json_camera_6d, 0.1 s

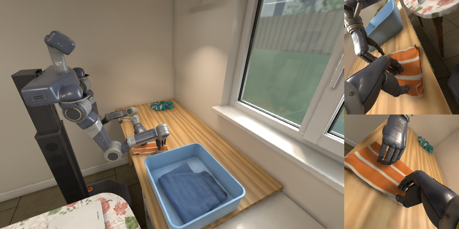R -91 224 1099, 0 88 48, -20 -47 86, 18, tips 15 32 124, 21 64 126, 4 64 125, -13 62 123, -28 64 111. L -235 205 1173, 1 89 45, -62 -35 70, 44, tips 15 -17 124, 21 -76 125, 4 -76 125, -13 -77 121, -28 -78 110. Base. Camera 1542, 0 -89 -46
{"right": {"position": [-0.091, 0.224, 1.099], "rotation": [-0.979, 0.094, -0.180, -0.203, -0.467, 0.861], "gripper": 0.018, "thumb": [0.015, 0.032, 0.124], "index": [0.021, 0.064, 0.126], "middle": [0.004, 0.064, 0.125], "ring": [-0.013, 0.062, 0.123], "little": [-0.028, 0.064, 0.111]}, "left": {"position": [-0.235, 0.205, 1.173], "rotation": [-0.782, 0.290, -0.552, -0.624, -0.350, 0.699], "gripper": 0.044, "thumb": [0.015, -0.017, 0.124], "index": [0.021, -0.076, 0.125], "middle": [0.004, -0.076, 0.125], "ring": [-0.013, -0.077, 0.121], "little": [-0.028, -0.078, 0.110]}, "base": [0.000, 0.000, 0.000]}

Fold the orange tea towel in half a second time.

{"right": {"position": [-0.091, 0.210, 1.085], "rotation": [-0.994, 0.054, -0.094, -0.108, -0.504, 0.857], "gripper": 0.045, "thumb": [0.015, 0.017, 0.124], "index": [0.021, 0.076, 0.125], "middle": [0.004, 0.077, 0.125], "ring": [-0.013, 0.076, 0.122], "little": [-0.028, 0.075, 0.110]}, "left": {"position": [-0.236, 0.207, 1.175], "rotation": [-0.782, 0.289, -0.552, -0.623, -0.351, 0.699], "gripper": 0.046, "thumb": [0.013, -0.015, 0.125], "index": [0.020, -0.076, 0.125], "middle": [0.004, -0.076, 0.126], "ring": [-0.013, -0.077, 0.121], "little": [-0.027, -0.078, 0.110]}, "base": [0.000, 0.000, 0.000]}
